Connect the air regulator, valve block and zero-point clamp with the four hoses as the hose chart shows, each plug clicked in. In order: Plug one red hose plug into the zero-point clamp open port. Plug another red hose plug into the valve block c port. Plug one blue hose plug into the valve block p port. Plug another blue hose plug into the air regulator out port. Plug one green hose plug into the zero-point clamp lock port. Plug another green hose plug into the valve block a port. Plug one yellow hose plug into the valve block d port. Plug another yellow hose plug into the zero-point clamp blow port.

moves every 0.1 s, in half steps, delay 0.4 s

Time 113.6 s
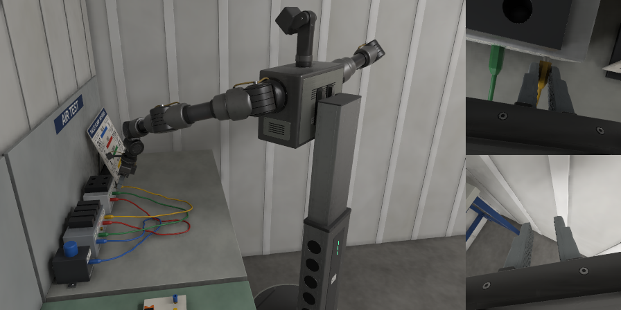C522 R583635761444564552569500573028e672551718 L368688615461592493485501599013e432597580

L466500494
L468500494501500506500
L478500498
L490500499
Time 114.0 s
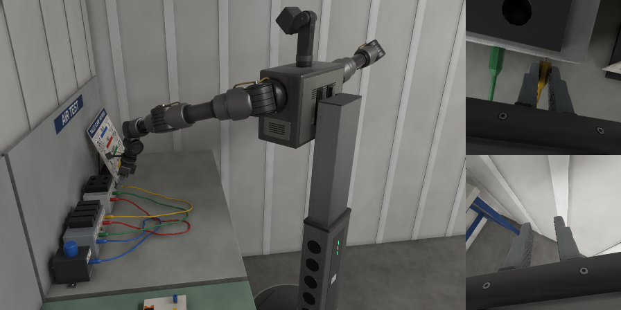C522 R583635761444564552569501573028e672551718 L367688615462592493485501599013e433598581

L502500500502498504500
hold
L502498500500500500500
hold
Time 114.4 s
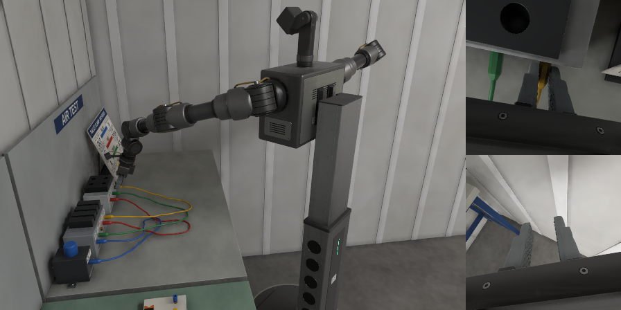C522 R583635761444564552569501573028e672551718 L366688615462592493485501599013e434598583

hold
hold
hold
hold
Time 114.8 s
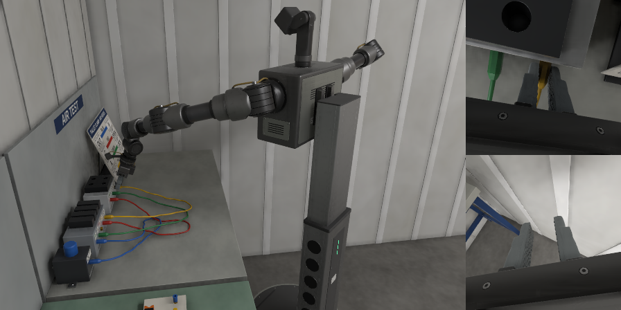C522 R582635761444564552569500573028e672551718 L366688615460592494485500599013e432598580

hold
L500498500500500498515
hold
hold
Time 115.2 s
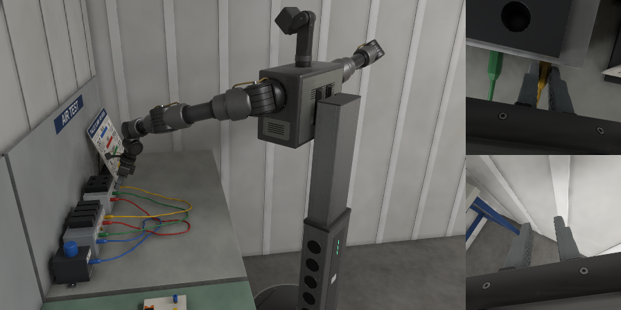C522 R582635761444564552569500573028e672551718 L366688615460592493485500599013e433598580

hold
L502496500
L516472502
L530440503500502502500
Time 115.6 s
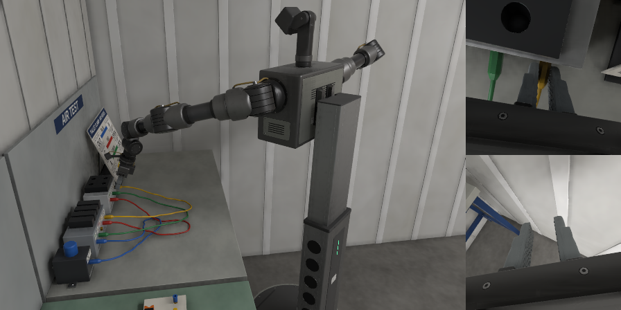C522 R583635761444564552569500573028e672551718 L366688615461592494485500599020e433598581

L544414505500506502500
L552402506500510500540e477436439
L555398508500516498540e482436450
L555398508500520498540e486434450
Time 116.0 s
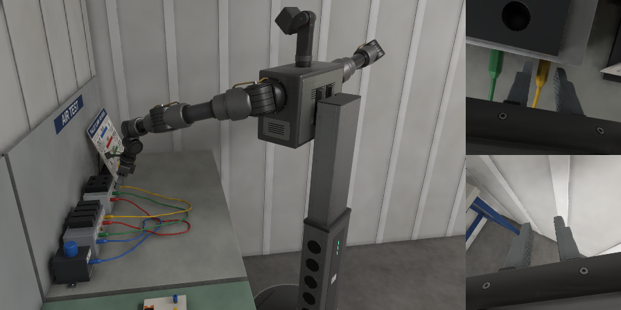C522 R582635761444564552569500573028e672551718 L367686616461592494485501599028e432596579

L547406507500528498540e490444451
L536420504500532500527
L520454500498524500500
L508482499
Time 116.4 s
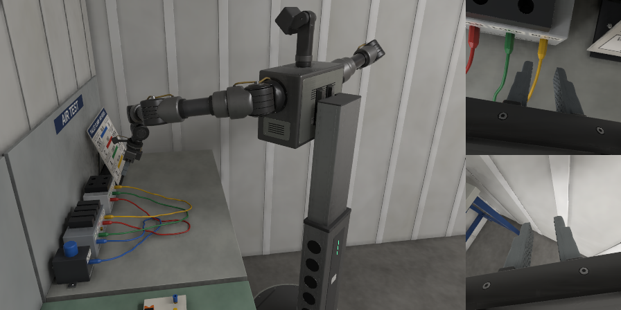C522 R583635761444564552569500573028e672551718 L377668617460592496491500600034e427585567

hold
L500500502500500498500
hold
hold
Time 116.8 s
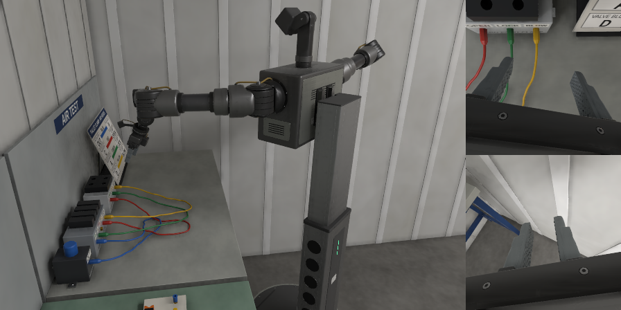C522 R583635761444564552569500573028e672551718 L384652618460591504511500599075e426576558

hold
hold
hold
hold
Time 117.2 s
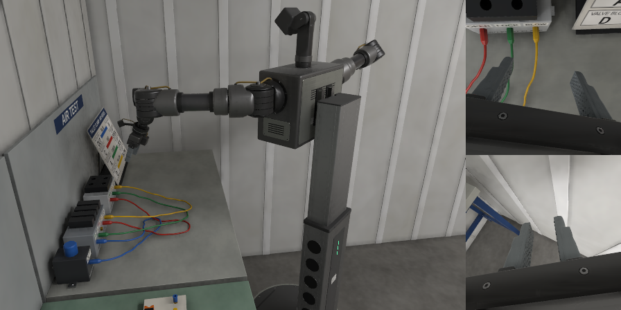C522 R582635761444564552569500573028e672551718 L384652618461592504511500599075e426576558

hold
hold
hold
hold
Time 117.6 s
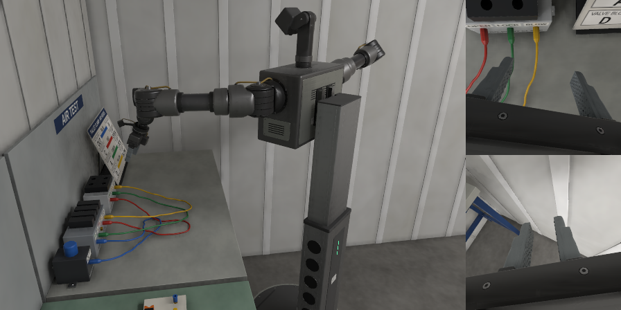C522 R583635761444564552569500573028e672551718 L384652618461592504511500599075e426576558

hold
hold
hold
hold
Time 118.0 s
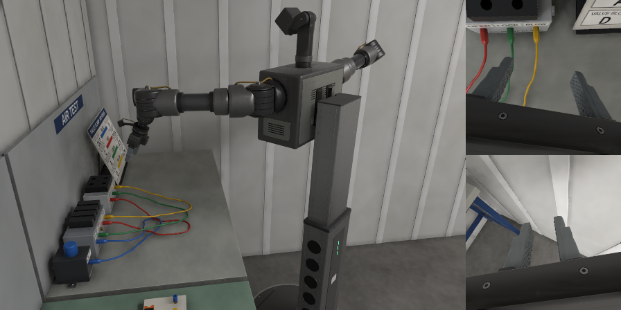C522 R583635761444564552569500573028e672551718 L385652618461592504511500599075e426576558

hold
hold
hold
hold
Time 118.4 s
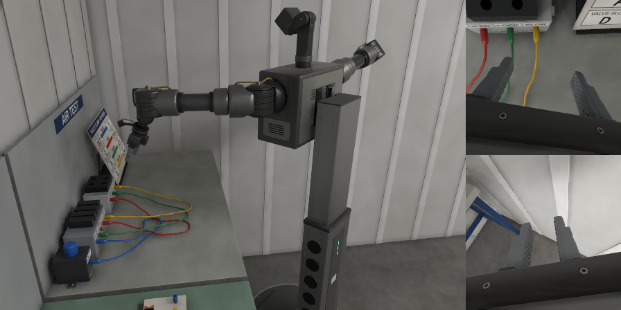C522 R583635761444564552569500573028e672551718 L384652618461592504511500599075e426576558

done
